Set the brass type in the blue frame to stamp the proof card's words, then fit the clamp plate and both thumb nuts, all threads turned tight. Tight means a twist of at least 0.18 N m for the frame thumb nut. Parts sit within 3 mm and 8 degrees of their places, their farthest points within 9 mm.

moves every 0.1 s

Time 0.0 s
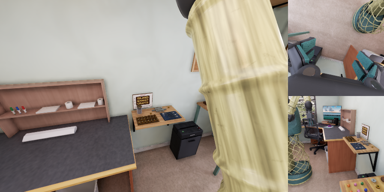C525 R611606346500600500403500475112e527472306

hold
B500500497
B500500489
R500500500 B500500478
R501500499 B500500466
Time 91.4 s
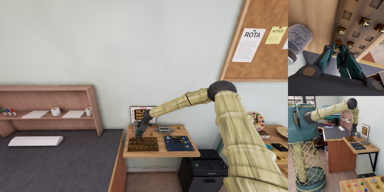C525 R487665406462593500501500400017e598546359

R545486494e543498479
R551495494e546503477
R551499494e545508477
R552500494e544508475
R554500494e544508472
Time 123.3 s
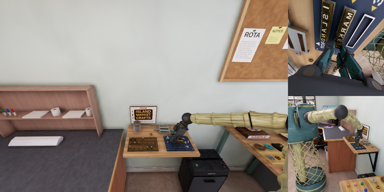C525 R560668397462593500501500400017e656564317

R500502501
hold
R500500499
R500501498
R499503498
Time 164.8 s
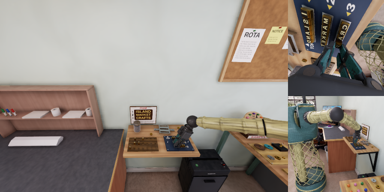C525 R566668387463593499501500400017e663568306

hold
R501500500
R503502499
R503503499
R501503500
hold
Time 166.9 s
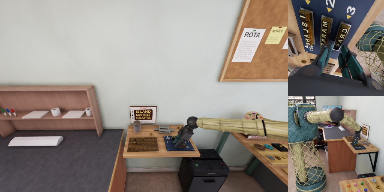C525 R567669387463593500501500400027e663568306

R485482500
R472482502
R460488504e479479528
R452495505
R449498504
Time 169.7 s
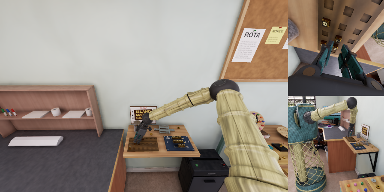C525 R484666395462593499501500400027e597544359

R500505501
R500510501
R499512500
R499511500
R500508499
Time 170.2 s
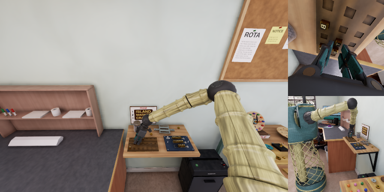C525 R484671395462593499502500400027e595546360

R500505499
hold
hold
hold
R500500500501501500482
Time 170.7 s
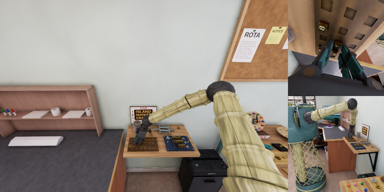C525 R484672395462593499501500400027e595547360

hold
R500499500500500500500
hold
R500496500e503501499
R499489499e505498497
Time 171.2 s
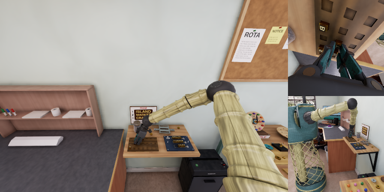C525 R484672396462593500501500400017e595546360

R504481499
R513475498
R526477496
R540485495e540499480
R547493495e546505477
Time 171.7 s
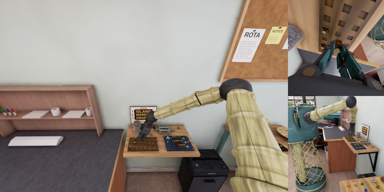C525 R495661394462593500501501400017e609542353

R550498495e545508476
R549500494e544509474
R549500493e543509472
R549500494e543512470
R550500495e541514469
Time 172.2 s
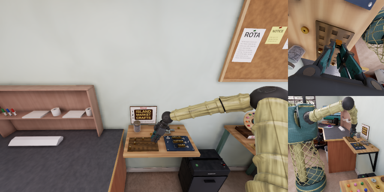C525 R522661391462593500501501400017e634547337

R549500495e540515467
R550500494e538517465
R549501494e536519464
R549503495e534523464
R545506496e528523468
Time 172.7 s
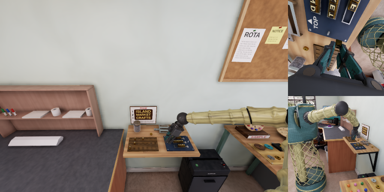C525 R549661388462592500501501400017e655558317

R537511497e521521475
R527513499e513516484
R517512500e507509491
R508508500e503505497
hold
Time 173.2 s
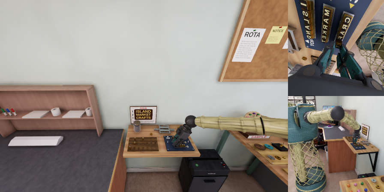C525 R563667387462593500501501400017e662566308

hold
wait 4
R499499500
hold
hold
R501501499
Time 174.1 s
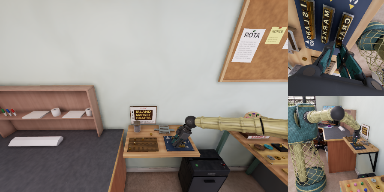C525 R563668387463593500501501400017e662566308

R503502499
R502503500
R501503500
R500502500
hold
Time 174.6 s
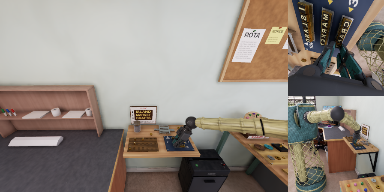C525 R564669387462593500501501400017e662567308

R499500499
R499501498
R499503499
R500505500499500500500
hold
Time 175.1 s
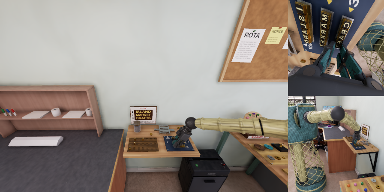C525 R564671387462593500501500400017e661567309

hold
R499500499
hold
R499500499500500500510
hold
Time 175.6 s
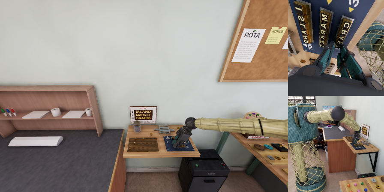C525 R564671387462593500501500400026e661567309

hold
hold
R499498500
R499491500
R496484501499501499500
R485480505497509497500
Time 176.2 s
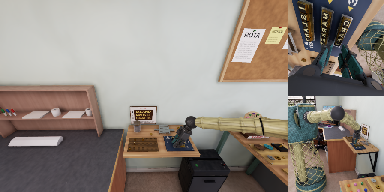C525 R563668387463593499500500400027e661566308

R472481510494519495500
R464488513491527493500e462461539
R460495515490532491500e451459546
R460499515490535490500e445459546
R462500514491538490500e440460543
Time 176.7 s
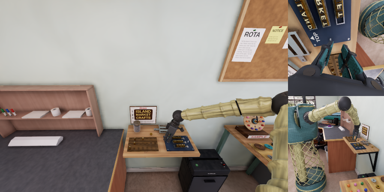C525 R545662394476597500451488414027e640545329

R465502514492540490500
R468502513494541490500
R468501512495542490500e432467529
R468500511497543490500e430471524
R468499509499543490500e426473520
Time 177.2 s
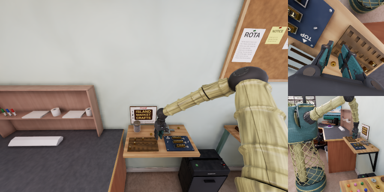C525 R528664401494600500403495476027e603526348

R468498508500544489500e423473515
R470498507502544489500e422477511
R469498505504544489500
R467498503505544490500
R466497502507542490500e420487497
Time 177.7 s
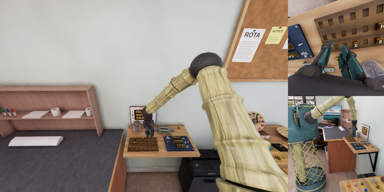C525 R511663405515599500418512556027e559514353

R464497502509541490500e421492493
R462499501510541490500e419497490
R460501501511539490500e420503488
R461505501511535491500e427509488
R465508500510529493500e438514489
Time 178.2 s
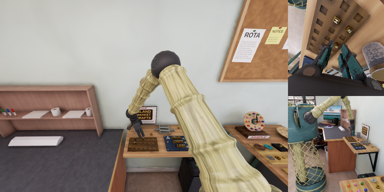C525 R490664406533594500480507598027e517514349

R475508501508519495500e458513492
R484507501504510498500e477510497
R493504500e490505499
R498501500e497501499
hold
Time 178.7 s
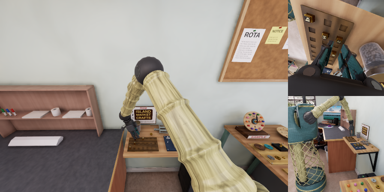C525 R482667406537593500499500600027e504519347

R501499500501500500500
hold
hold
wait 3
R501500499
hold
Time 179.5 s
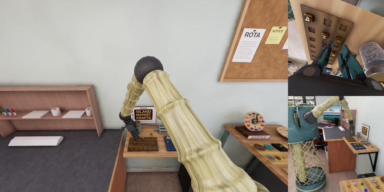C525 R483667406537593501499500600027e504518346

R500500500
hold
hold
R500503500
R501508500e501507505
R501511501
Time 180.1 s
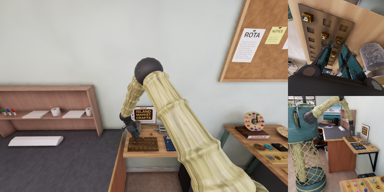C525 R483669407537593501499500600027e504519347

R500512501
R500510500
R499506499
R500503499
R500501500
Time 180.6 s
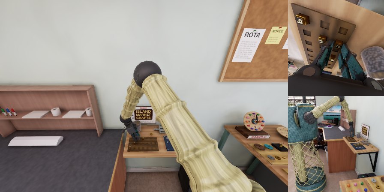C525 R483673407537593501499500600027e503522349

hold
hold
R500500499500500499482
hold
hold
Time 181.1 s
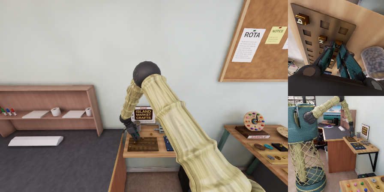C525 R483673407538592501499500600017e502523349

hold
hold
R500495500
R500487500
R505478499498495502500e518483498
R513472499495488504500e535477500
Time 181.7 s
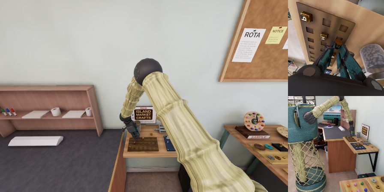C525 R484668407537593501496501600017e506519347

R524475498491478506500e552477505
R533485497488467508500e569483510
R537494497488461510500e578491513
R535500497489459510500e580499512
R532501496491459510500e579506510
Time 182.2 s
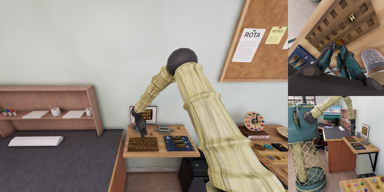C525 R500661405522598501438513577017e541511352

R531502496492459510500e579510506
R530501495493458510500e577513502
R529501494495457510500e577517499
R527500493497458511500e576520495
R526500492499458511500e574523491
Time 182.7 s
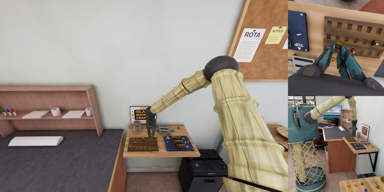C525 R516661402502600500400502508017e584519352

R526500491501458510500e572526487
R527500490502458510500e571529483
R528499489504458510500e569531478
R529498487506458511500e568535473
R531498486507458510500e567536468
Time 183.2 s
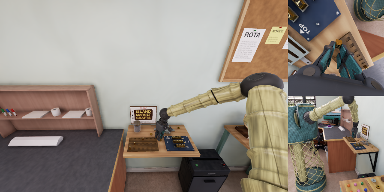C525 R531661396483598500426487433017e622535340

R532498486508459510500e564539464
R533499486510461510500
R535501486511464510500
R535504486510468508500
R533511489507478505500
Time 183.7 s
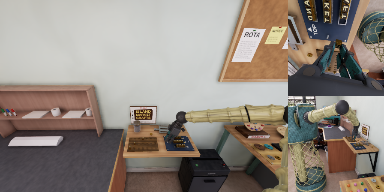C525 R550661389465594500489496401017e653557318

R528515494504488503500
R519514497502495501500e513517485
R510511499e506511494
R504505499
hold
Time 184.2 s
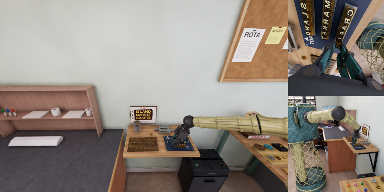C525 R559667387463593500500500400017e660566310

hold
hold
hold
R499500500
R498499500
hold
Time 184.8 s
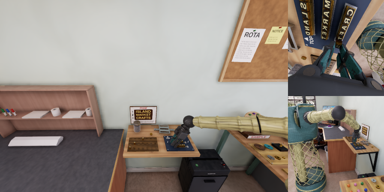C525 R559667387463593500500500400017e660565310

hold
hold
R501501500500499500500
R503503500
R503503499
R501503499
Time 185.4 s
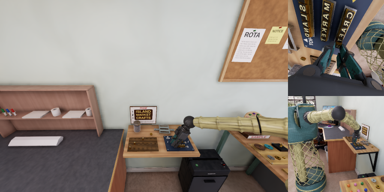C525 R560668387463593500501500400017e660566310

R500502500
R499501501
R499500500
R500500498
R500503498
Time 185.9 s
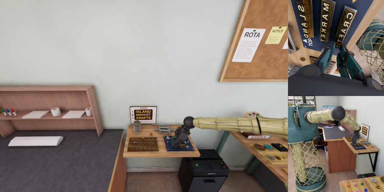C525 R560669387463593500501500400017e660566310

R499505500
hold
hold
R500502500
R500499500
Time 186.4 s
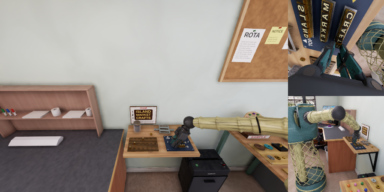C525 R560669387463593499501500400017e660566311

hold
R499499501
hold
hold
R500499500
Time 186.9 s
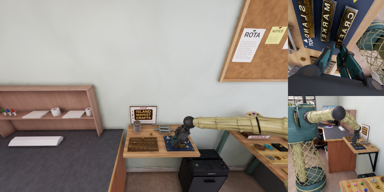C525 R560669387463593500501500400017e660566311

R500499499
R500499498
hold
R499500498
hold
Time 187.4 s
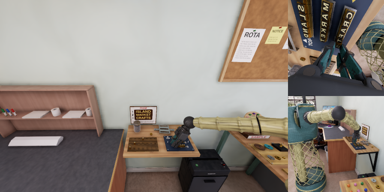C525 R560669387463593500501500400017e660566310

R500500500
R500501501
R499503501
R499505500
hold
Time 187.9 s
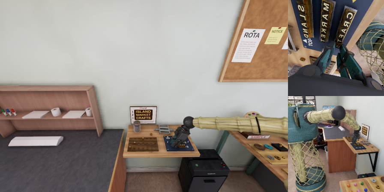C525 R560669387463593499501500400017e660566311

hold
R500502500
R501499500
hold
R500498501
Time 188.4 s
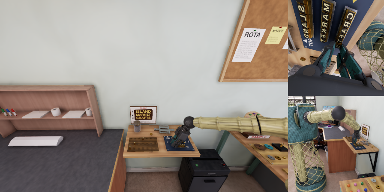C525 R560669387462593500501500400017e660566310

R500499502
hold
hold
R500499498
R500499497
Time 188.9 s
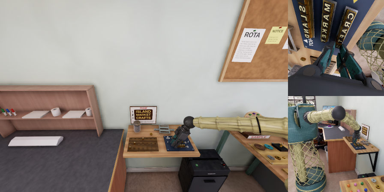C525 R560669387462593500501500400017e660566311

R500499497
R500500497
hold
R500500500
R500501501
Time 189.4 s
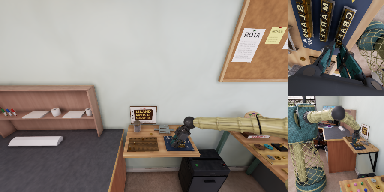C525 R560669387462593500501500400017e660566310

R500503501
R499505501
hold
hold
R499502500
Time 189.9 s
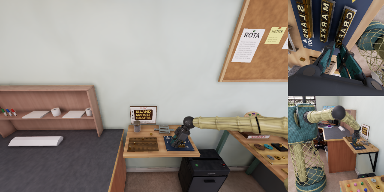C525 R560669387463593499501500400017e660565311

R498499501
hold
R499499501
hold
R500499501
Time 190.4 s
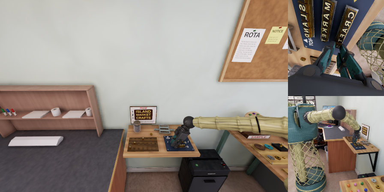C525 R560669387463593500501500400017e660565311

R500499500
R500499498
R499499497
R499500497
R499500498
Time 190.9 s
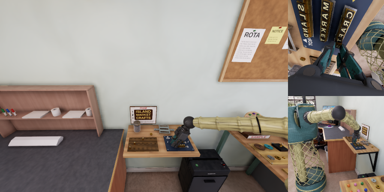C525 R560669387463593500501500400017e660565311

R500500498
R500500500
R499501501
R499503501
R500505500
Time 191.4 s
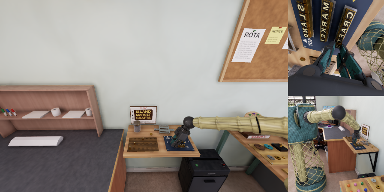C525 R560669387463593499501500400017e660565311

R500505500
hold
hold
R500501500
R500497500
R498494500
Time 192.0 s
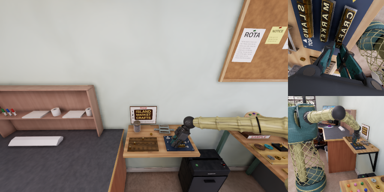C525 R560669387463593500501500400017e660565310

R497494500
R497496500
hold
hold
R500500499
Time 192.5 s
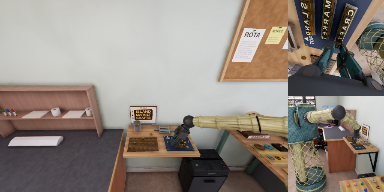C525 R559667387463593500501500400017e660564311

hold
hold
R500501500
R502503500
R502504500
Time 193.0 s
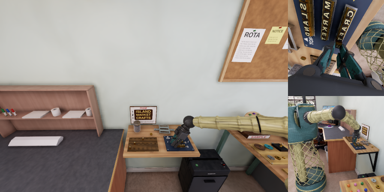C525 R560668387463593500501500400017e660565311

R501503500
R500502500e500502500
Re500502500
R500501500
R500501499
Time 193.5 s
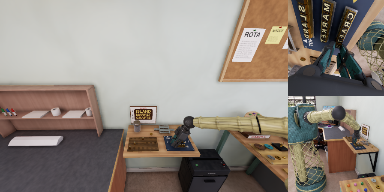C525 R560669387463593500501500400017e660565311

R499503499
R499503500
R500502500
hold
hold
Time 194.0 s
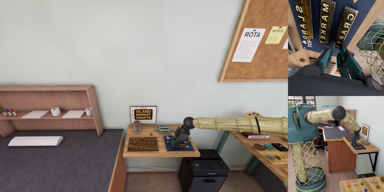C525 R560670387462593500501500400017e660565311

R499499500500500500510
hold
hold
hold
R500499499
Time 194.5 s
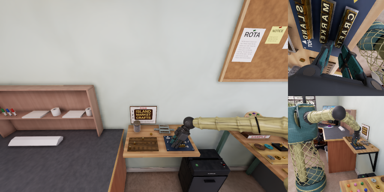C525 R560670387462593499501500400027e660565311

R500495499
R499491500
R499487500
R499485499
R499490499
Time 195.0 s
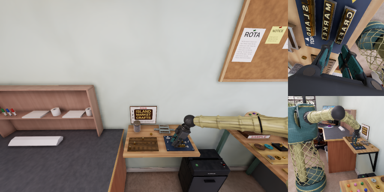C525 R560665387462593500501500400027e661565309

hold
R499500500
hold
R500498500500501499540
R499493503498506498540
